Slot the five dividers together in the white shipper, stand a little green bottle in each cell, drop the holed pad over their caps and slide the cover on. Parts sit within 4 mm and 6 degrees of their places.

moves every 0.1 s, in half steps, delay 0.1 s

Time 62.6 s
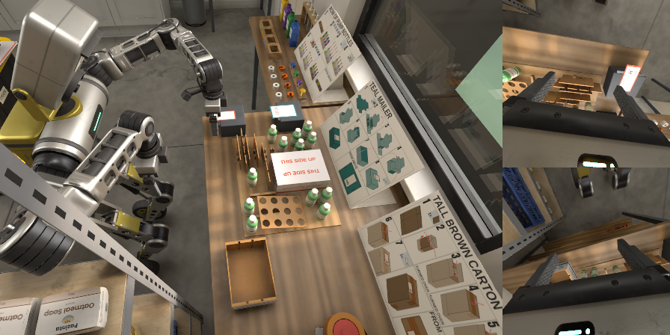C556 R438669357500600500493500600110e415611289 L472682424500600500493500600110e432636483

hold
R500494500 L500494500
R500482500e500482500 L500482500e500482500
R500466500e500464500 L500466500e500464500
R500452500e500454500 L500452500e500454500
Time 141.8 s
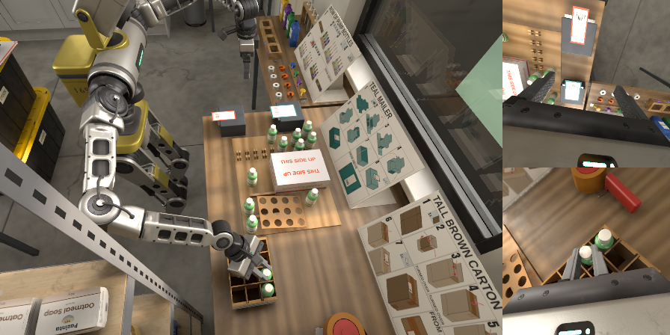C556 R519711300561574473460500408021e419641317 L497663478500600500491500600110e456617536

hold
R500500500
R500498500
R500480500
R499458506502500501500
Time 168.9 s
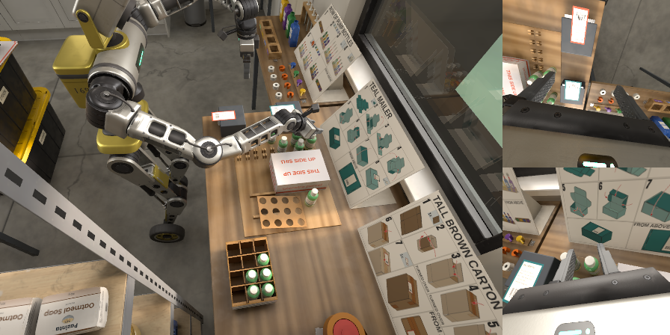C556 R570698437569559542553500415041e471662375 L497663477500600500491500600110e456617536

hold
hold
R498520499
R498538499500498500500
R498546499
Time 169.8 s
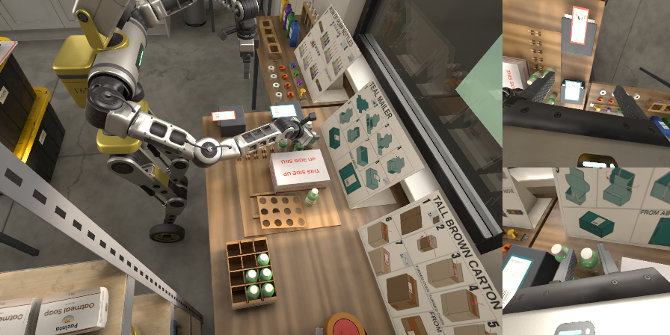C556 R569708437568559543553500415041e470666378 L497663478500600500491500600110e456617536

R500506500
hold
hold
R500500500500500500474
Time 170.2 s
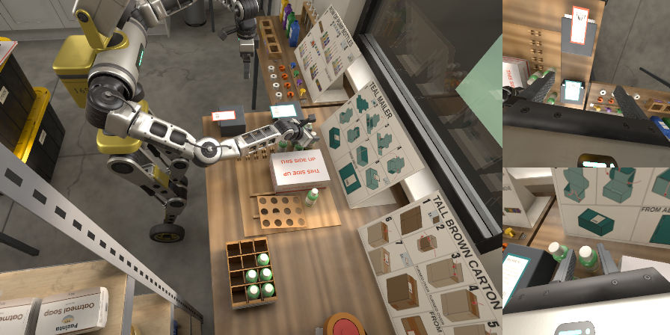C556 R569709437568559543553500415041e469666378 L497663478500600500491500600110e456617536

hold
hold
hold
R500498500
R500484500500500500493
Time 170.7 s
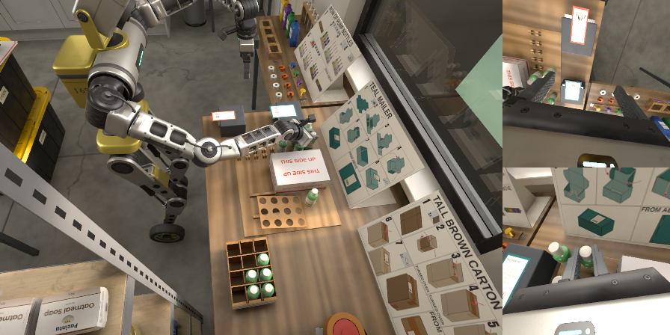C556 R569709437568559543553500415021e469666378 L497663478500600500491500600110e456617536

R500466500500500500504
R500442500
R500426500e509468477
R500422500e511464481
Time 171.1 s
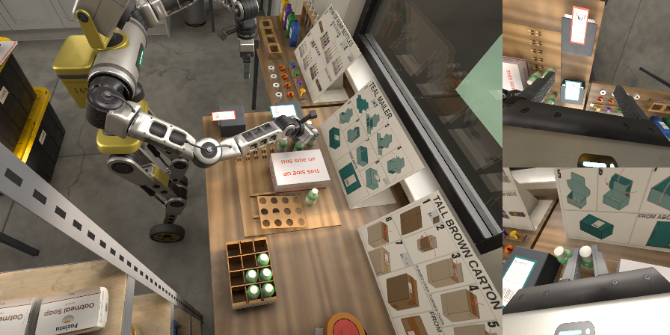C556 R569703437568559543553500415021e470664376 L497663478500600500491500600110e456617536

R497424493
R485430467501502498500
R473444437501506498500
R461470413500506500500
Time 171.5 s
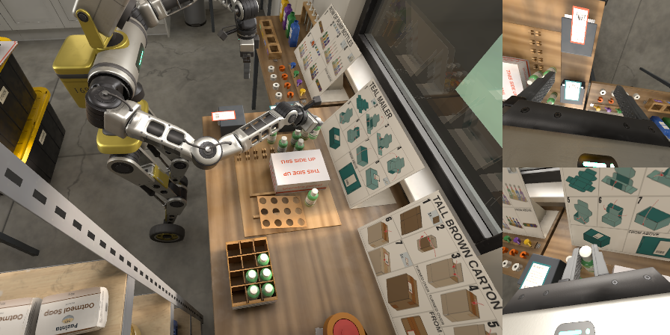C556 R568686434569559542552500415021e471657369 L497663478500600500491500600110e456617536

R456490403500506500500
R453502399500506500500
R453508399502506501500
R453508399502506501500
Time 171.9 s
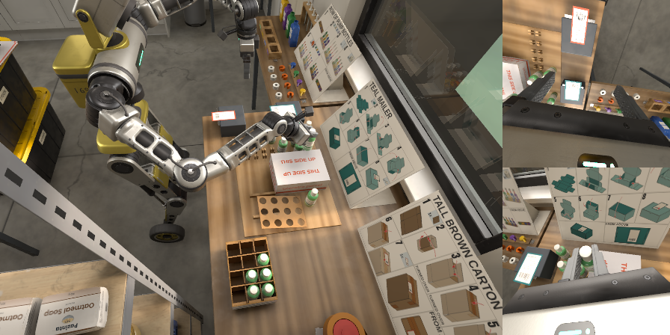C556 R559682414571558539548500412021e462657349 L497663478500600500491500600110e456617536

R453508399500506500500
R453506399500506500500
R453506399499506502500
R456506399499506502500e430466441
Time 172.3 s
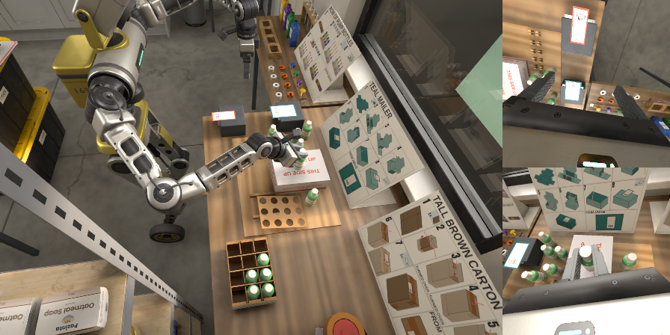C556 R548683392573558536544500410021e447655333 L497663478500600500491500600110e456617536

R455506400500506500500e429460448
R453506399500506500500
R453504399500506500500
R455504400500508500500
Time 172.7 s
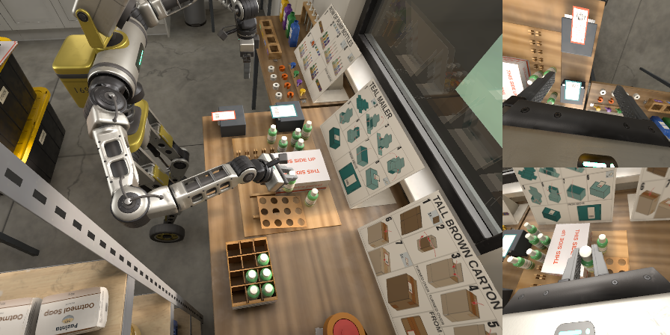C556 R538685370574559532539500408021e432647322 L497663477500600500491500600110e456617536

R455504400500508500500
R453506399500506500500
R453506399500506500500
R455508400500506500500
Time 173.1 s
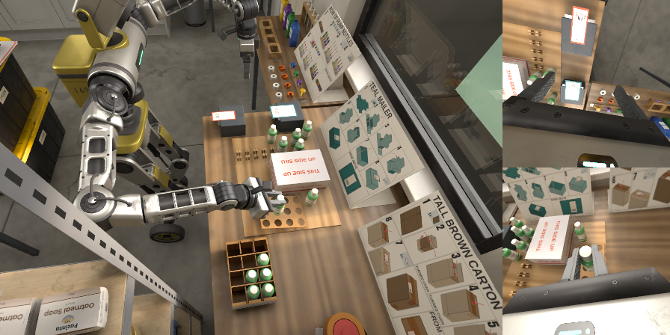C556 R528686347576558528534500406021e417637316 L497663478500600500491500600110e456617536

R456510403500506500500
R463512419500506500500
R473514440
R485514467
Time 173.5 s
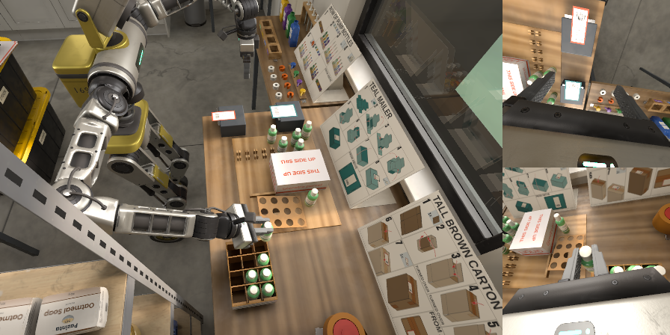C556 R518688327577558524530500405021e409629315 L497663477500600500491500600110e456617536

R495510490
R500504500500502500500
hold
hold
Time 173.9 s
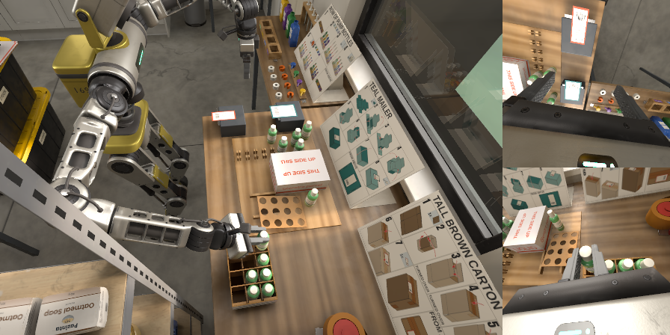C556 R517690323578558523529500404021e408629315 L497663478500600500491500600110e456617536

R500500500
hold
hold
R499504502
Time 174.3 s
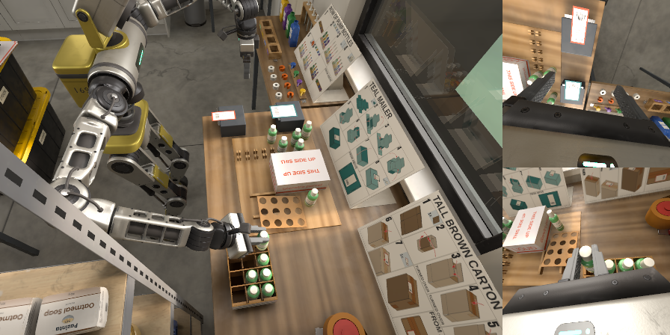C556 R516690323578558523529500404021e408629315 L497663478500600500491500600110e456617536

R498512503499498502500
R498520503
R500528500
R500538500
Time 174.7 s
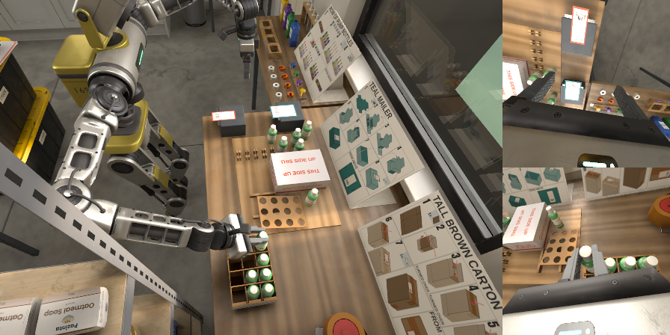C556 R516693323577559524529500404021e408630315 L497663478500600500491500600110e456617536

R498550499
R500554500
R500552500
R500544500
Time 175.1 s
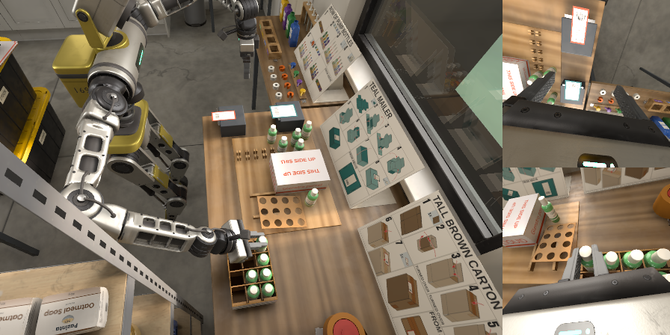C556 R516704323577559524530500404021e412634315 L497663477500600500491500600110e456617536

R498536499
R498520499
hold
hold
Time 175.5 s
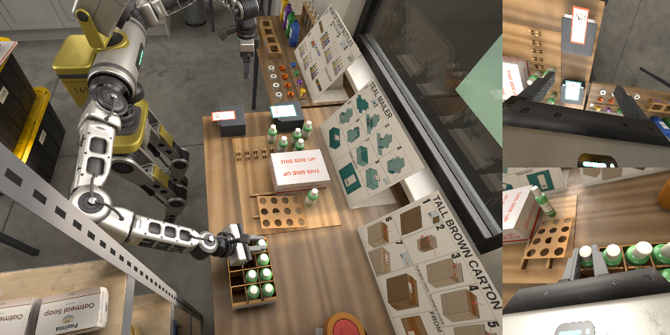C556 R516710323577559524529500404021e414637315 L497663477500600500491500600110e456617536

R500500500500500500510
R500500500500500500508
hold
hold
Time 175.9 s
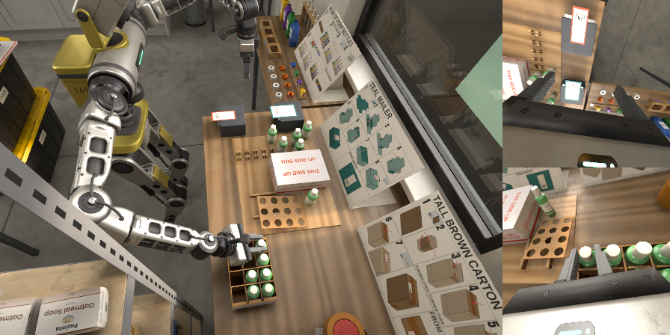C556 R516710323577559524529500404029e415637315 L497663478500600500491500600110e456617536

R500496500
R500478500
R500460504
R507456523
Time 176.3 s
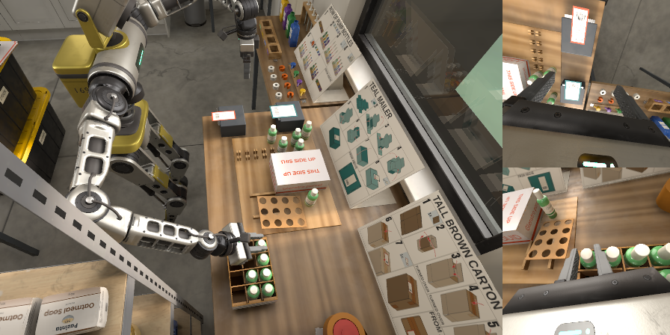C556 R516707323577559524529500404029e414636315 L497663477500600500491500600110e456617536

R517458541501500503500
R520462552500498504503
R521476557
R524488564499500502500
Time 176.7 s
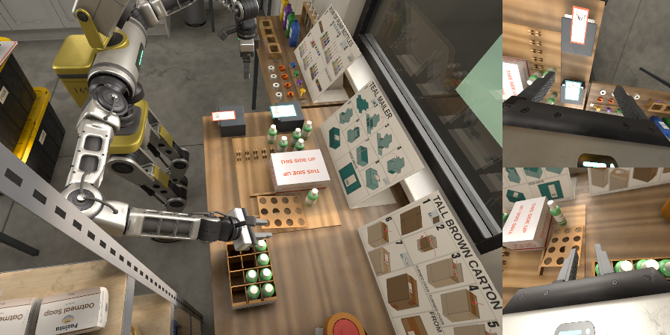C556 R520698332576561524530500405032e413634315 L497663478500600500491500600110e456617536

R527494568501500503500
R533496581500500504500
R536498594
R541496599498500503500
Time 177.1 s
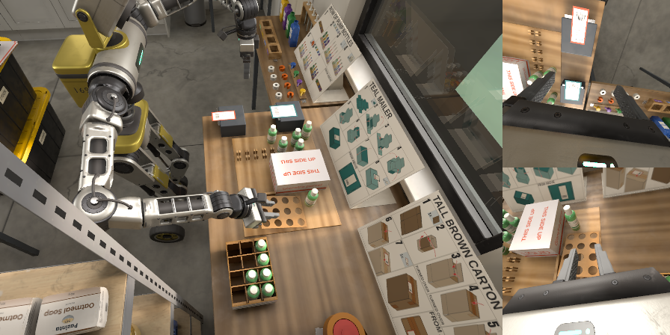C556 R526697349574563524531500405032e418639316 L497663477500600500491500600110e456617536

R542496600498498503503e561554527
R541496602498498503500
R538500603499500506500
R541494602500500504500
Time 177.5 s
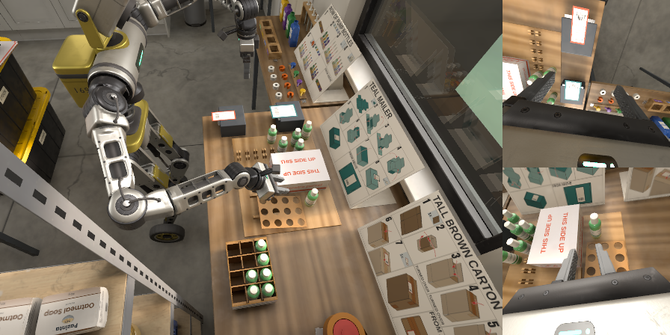C556 R535697371572565524532500405035e431650322 L497663477500600500491500600110e456617536

R540496604498498503500
R538498603498498503500
R538498603498498503503
R540498604500498504500e569514575
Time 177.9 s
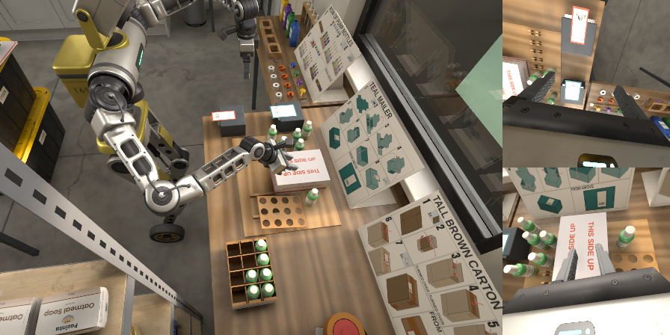C556 R544696394569568524533500406036e447659334 L497663477500600500491500600110e456617536

R540498604500500504500
R539496601498500503500
R538496603498498503500
R538496603498498503500
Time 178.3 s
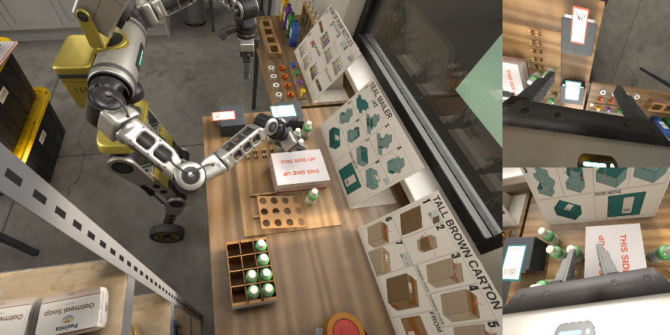C556 R553695417567570524534500406038e462662352 L497663478500600500491500600110e456617536

R538498603498498503500
R541498602498498503500
R539500601500498504503
R531508584
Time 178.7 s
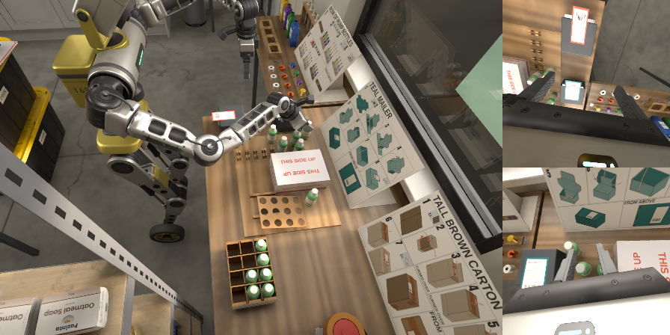C556 R562695439564573524535500406038e472659375 L497663477500600500491500600110e456617536

R523516563499500502500
R514514534
R506510513500500500500
R503506499
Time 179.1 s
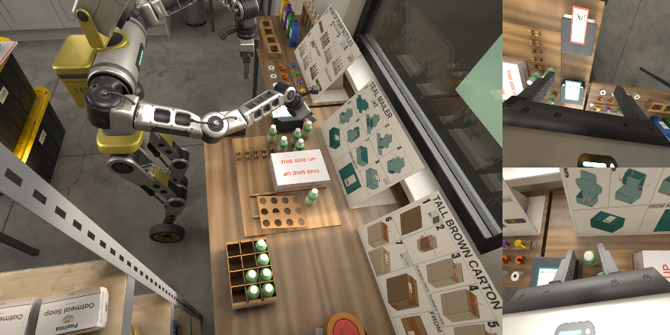C556 R566698451563574524535500406041e474656394 L497663478500600500491500600110e456617536

hold
hold
hold
R502520501
R502540501
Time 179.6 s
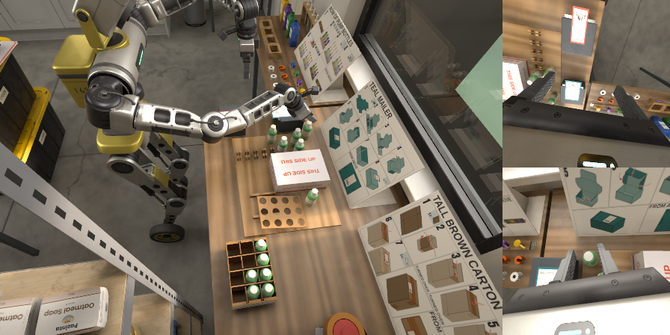C556 R566698451563574524535500406041e474656394 L497663478500600500491500600110e456617536

R499546502
R500540500
R500530500
R500520500
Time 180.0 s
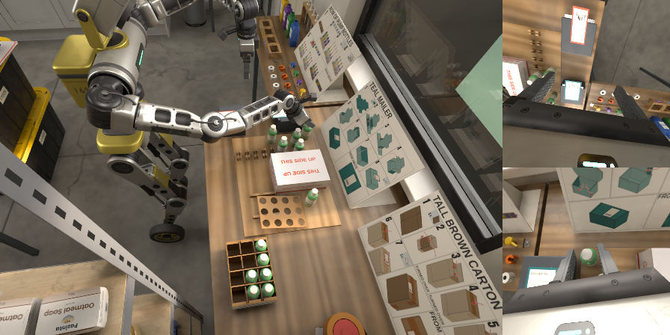C556 R567707451563574524535500406041e473659397 L497663478500600500491500600110e456617536

R499510502
R500506500
hold
R500500500
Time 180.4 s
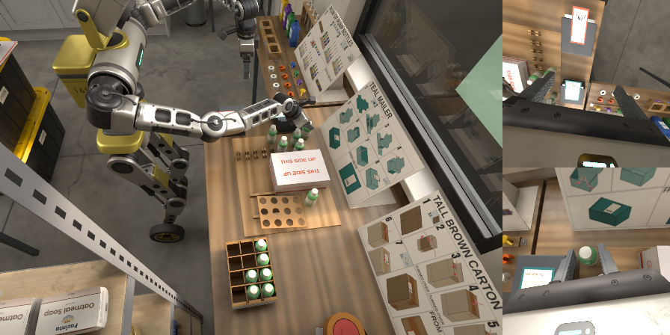C556 R566710451563574524535500406041e472660398 L497663478500600500491500600110e456617536

R500498500499500502474
hold
hold
hold
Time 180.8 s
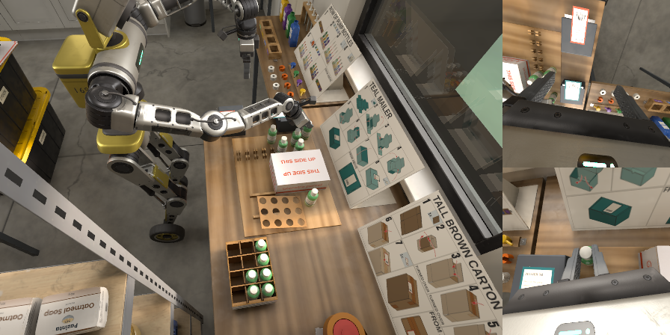C556 R566710451562575523535500406021e472659399 L497663478500600500491500600110e456617536

R500498500501500498493
R500484500501500498504
R500466500
R500444500
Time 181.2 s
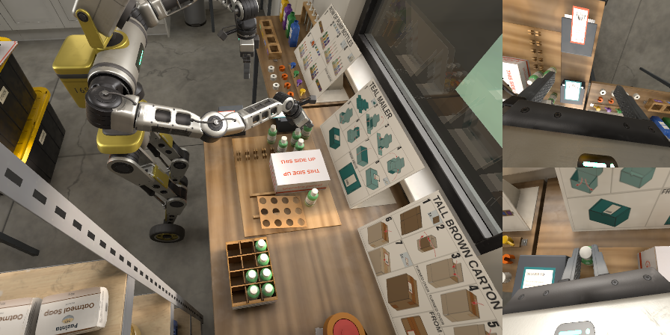C556 R567707451563574524535500406021e473659398 L497663478500600500491500600110e456617536

R500430500
R501420498
R498422496
R486430468500502500500
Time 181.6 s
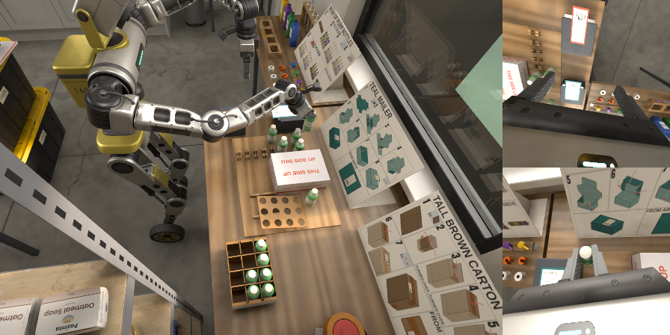C556 R566692451563574524535500406021e475654394 L497663478500600500491500600110e456617536

R474440438502506501500
R466462414502508501500
R462484405499506502500
R461498399499506502500
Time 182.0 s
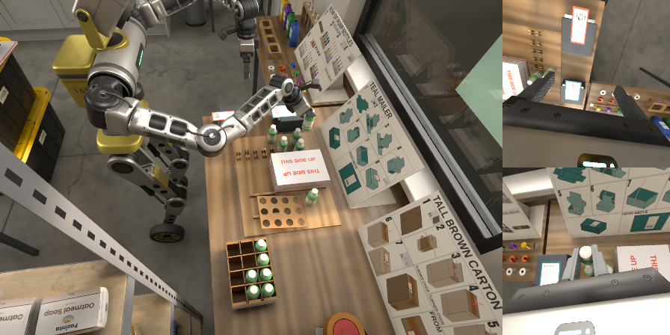C556 R560681437564574521531500405021e475652378 L497663477500600500491500600110e456617536

R459500398500508500500
R457500397500508500500
R459500398499506502500
R459500398499508502500
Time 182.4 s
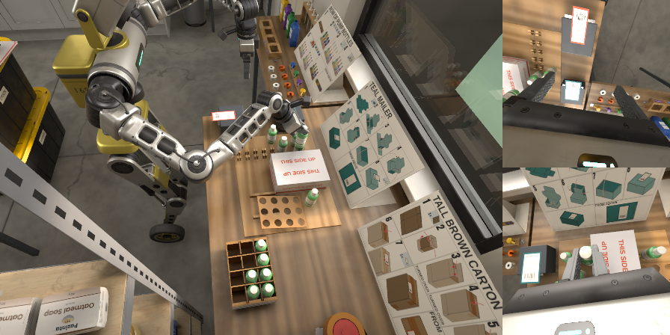C556 R551680415565574518526500404021e467655357 L497663477500600500491500600110e456617536

R458502400500508500500
R458500400502508501500
R459500398502506501500
R459498398500506500500
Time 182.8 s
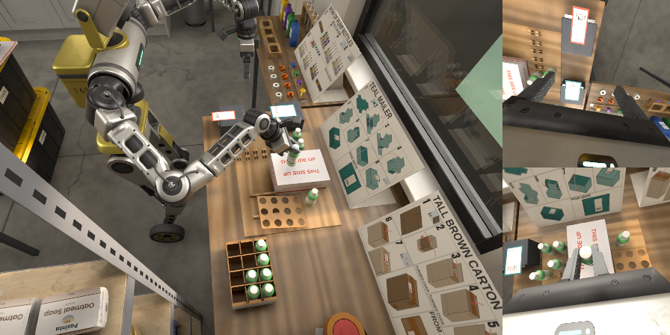C556 R542680393566574514521501402021e455654340 L497663477500600500491500600110e456617536

R459500398499508502500
R458498400499508502500
R458498400500506500500
R458498400500506500500
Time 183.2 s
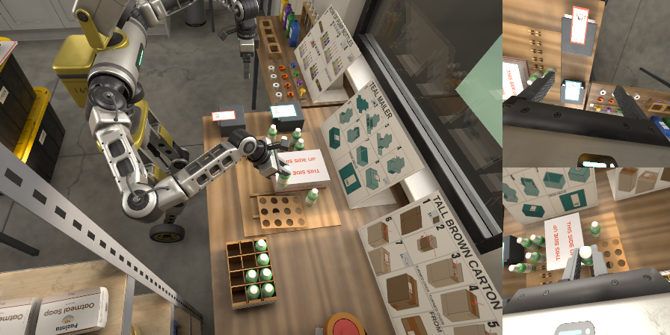C556 R533680371566574511516500401021e440649326 L497663478500600500491500600110e456617536

R459498398500508500500
R459498401500508500500
R459498401500508500500
R458496400499508502500
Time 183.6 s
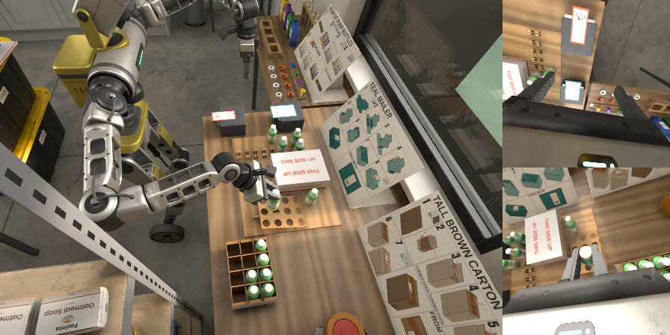C556 R524679349567574507510501401021e422640317 L497663478500600500491500600110e456617536

R457498397499508502500
R458500400500506500500
R459502401500506500500e447462498
R460516403500506500500e460474501
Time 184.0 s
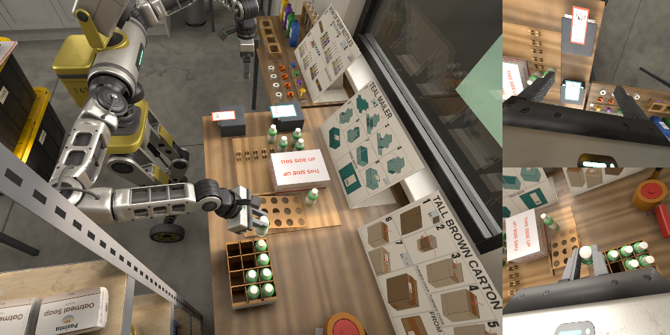C556 R514679326567574504505500400021e408628315 L497663478500600500491500600110e456617536

R464532413498506499500
R473546440
R486548468
R496536488
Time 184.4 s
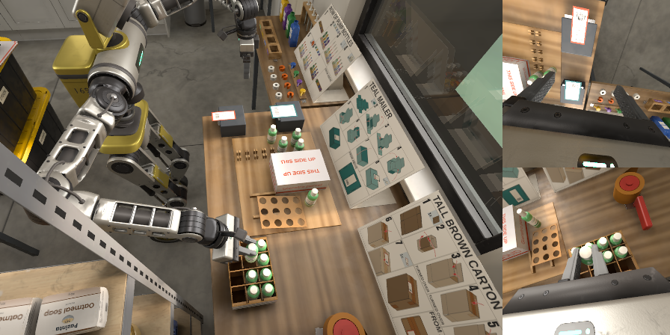C556 R507687311567574501502500400021e402624315 L497663477500600500491500600110e456617536

R499518497
hold
hold
hold
R499506502
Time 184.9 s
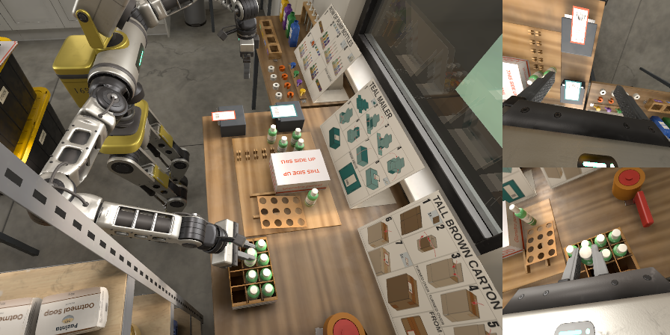C556 R507690310567574501501500400021e403625315 L497663478500600500491500600110e456617536

R498512503502502501500
R498520503
R499528502500500500500
R500540500
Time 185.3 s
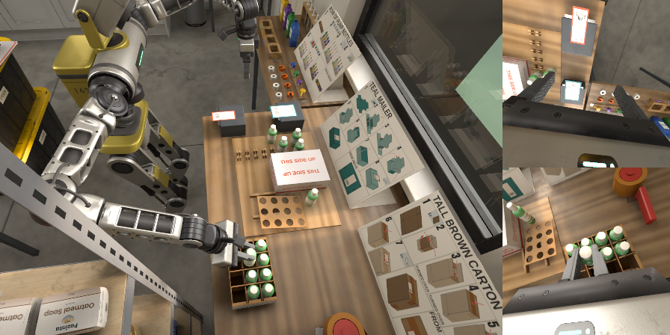C556 R507694310567575501501501400021e403625315 L497663478500600500491500600110e456617536

R498550499
R500554500
R500552500
R500544500
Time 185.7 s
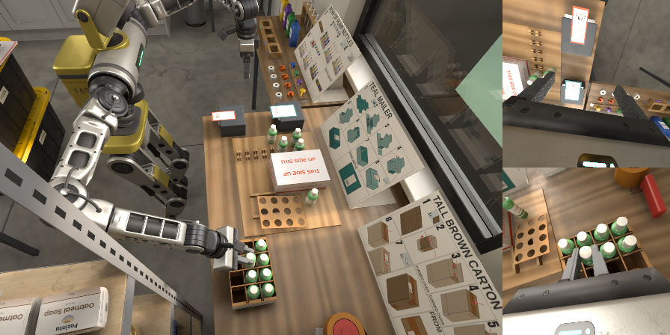C556 R507705310567574501501500400021e407628315 L497663477500600500491500600110e456617536

R498534499
R500518500
hold
hold
